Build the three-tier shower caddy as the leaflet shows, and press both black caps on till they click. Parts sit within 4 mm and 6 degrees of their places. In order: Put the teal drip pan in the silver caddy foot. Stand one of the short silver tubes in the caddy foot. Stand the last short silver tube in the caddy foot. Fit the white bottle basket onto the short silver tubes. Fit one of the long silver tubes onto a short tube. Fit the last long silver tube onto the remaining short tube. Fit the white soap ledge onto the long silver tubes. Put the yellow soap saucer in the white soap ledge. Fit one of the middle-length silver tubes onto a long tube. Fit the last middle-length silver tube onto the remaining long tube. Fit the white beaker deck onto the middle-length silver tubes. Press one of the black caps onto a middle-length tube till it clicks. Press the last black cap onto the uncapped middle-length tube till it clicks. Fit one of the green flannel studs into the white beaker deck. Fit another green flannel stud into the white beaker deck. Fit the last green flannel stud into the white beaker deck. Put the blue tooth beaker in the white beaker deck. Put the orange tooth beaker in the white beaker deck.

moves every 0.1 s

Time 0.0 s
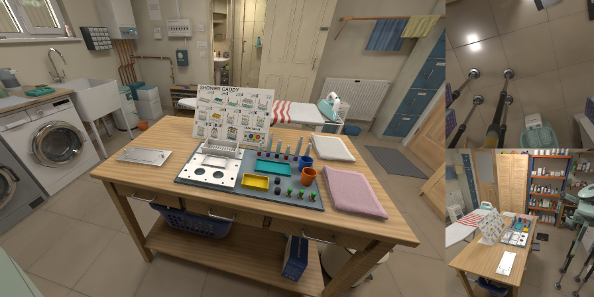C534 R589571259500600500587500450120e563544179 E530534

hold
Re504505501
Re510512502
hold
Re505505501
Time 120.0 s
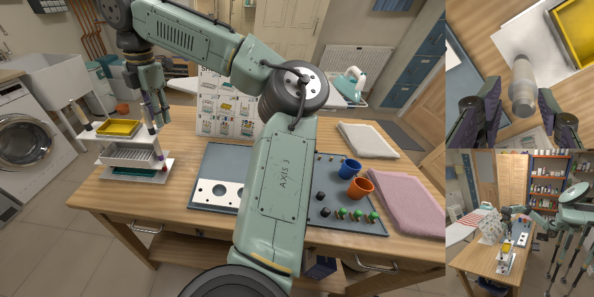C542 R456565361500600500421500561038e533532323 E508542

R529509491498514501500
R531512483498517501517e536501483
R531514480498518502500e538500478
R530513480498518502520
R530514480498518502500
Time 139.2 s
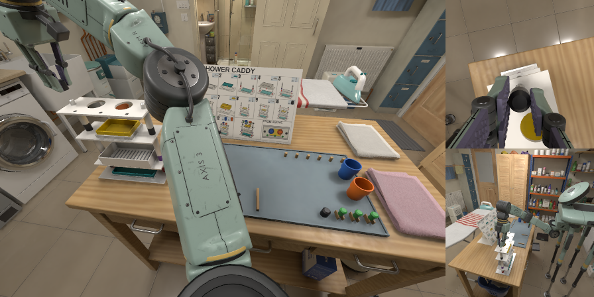C542 R400538360478597508535500594021e483527321 E508542

R500504500
hold
hold
hold
R500503500
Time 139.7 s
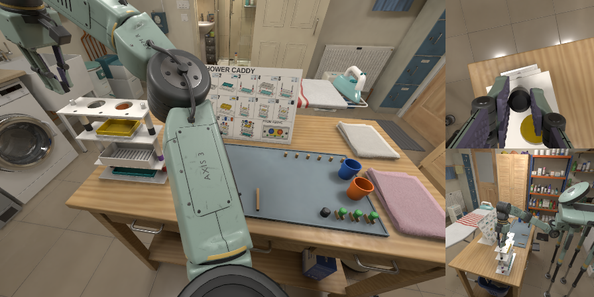C542 R400539360478597508535500594021e483528322 E508542

R500507501
R500510501
R500511500e507502503
R500509500
R501506500
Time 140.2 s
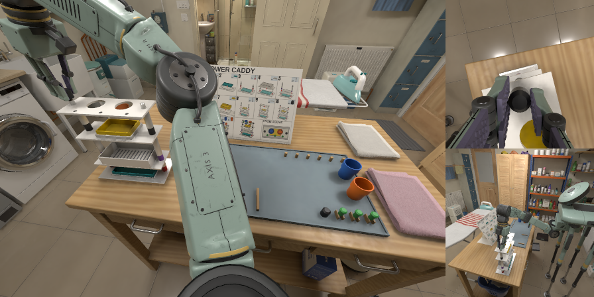C542 R400544360478597508535500594021e486529324 E508542

R500507500
R500508500
R500508500
R500509500
R500509501
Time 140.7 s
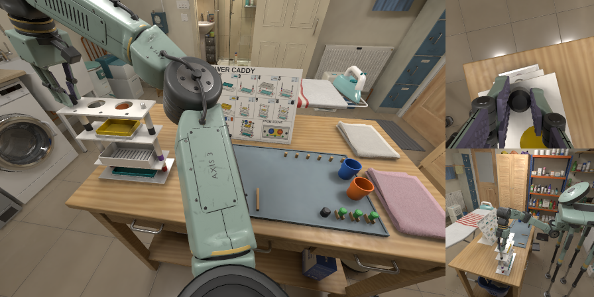C542 R400548360477597508535500594021e488531326 E508542

R500509501
R499511501
R499513502
hold
hold
R500510503
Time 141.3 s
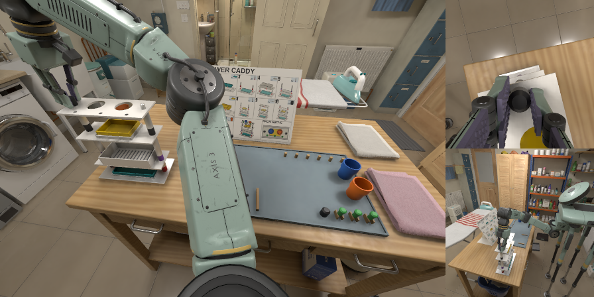C542 R400548360477597509535500594021e489532327 E508542

R500507503
R500504502
R500500502
R500498501
R500497500
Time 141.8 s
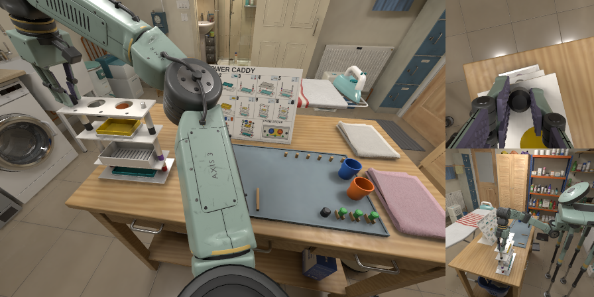C542 R400548360478597508535500594021e488532326 E508542

hold
R500497500
hold
hold
hold
R501502500
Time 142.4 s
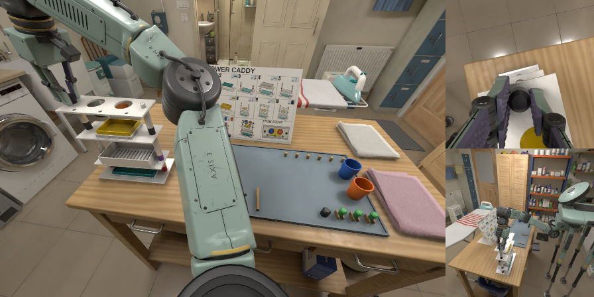C542 R400547360478597508535500594021e487532326 E508542

R501503500500500500512
R500503500
hold
hold
R500501500
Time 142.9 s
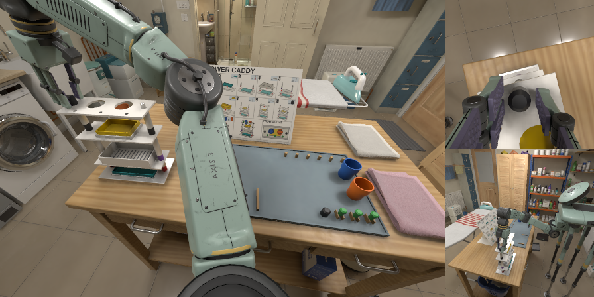C542 R400548360477597508535500594033e488532326 E508542

hold
hold
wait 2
R500496500
R500490500
R500482499e492489491
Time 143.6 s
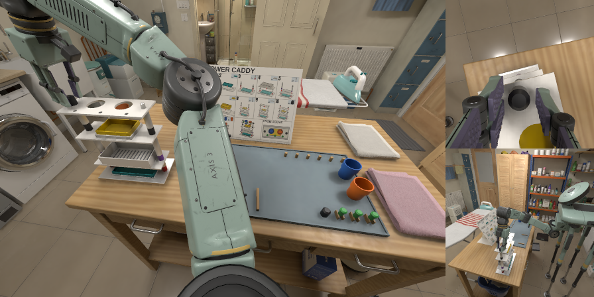C542 R400546360477597508535500594033e487531325 E508542

R503475499e492485489
R515472496
R528474492500499499500
R541484490
R548495488500498499500e550498505
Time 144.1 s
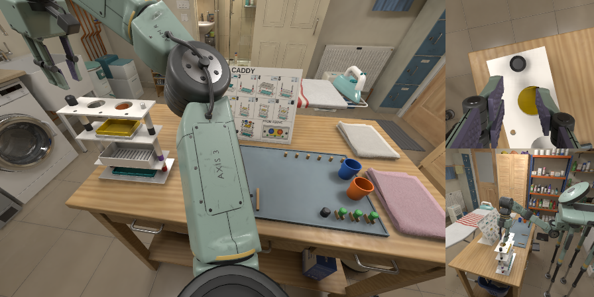C542 R411534357478597508534500594033e494525323 E508542

R551505488499498499500e556503504
R551509487499498499500e555507503
R550512487499498499500e553511501
R550514487498498499500e551513499
R551515487498498499500e549515497
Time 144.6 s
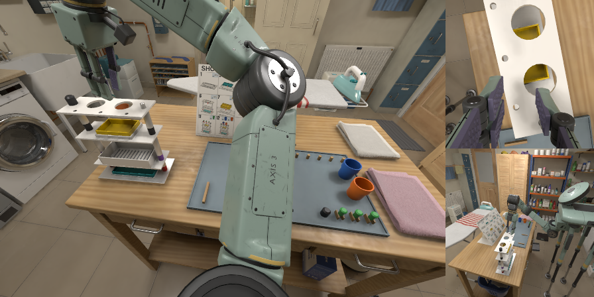C542 R439539350479597508531499595033e524529324 E508542

R550515487499498499500e547516494
R550515486499498498500e545518492
R551515487e543519490
R550515487498498499500e543518486
R549516487499498499500e546510475
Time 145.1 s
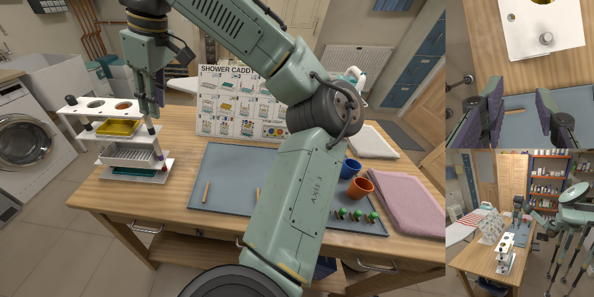C542 R466546343480598506528500596033e549539318 E508542

R550515487499498499500e547502465
R550515487499498498500e544504463
R550515487499498499500e541506461
R549515487499498499500e538509460
R550514487499498499500e534508457
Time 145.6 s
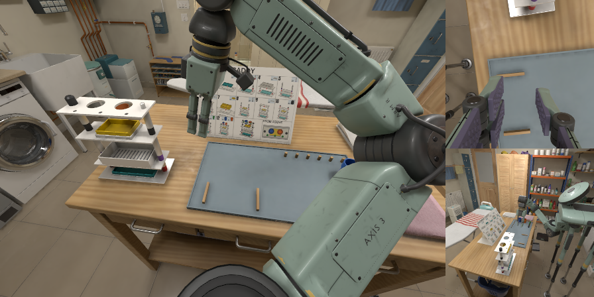C542 R492555336481598505525500597033e573542298 E508542

R550515487499498498500e531507454
R550515487e527505451
R549514487499499499500e523503448
R548514487499498499500e519503448
R548515487e514502449
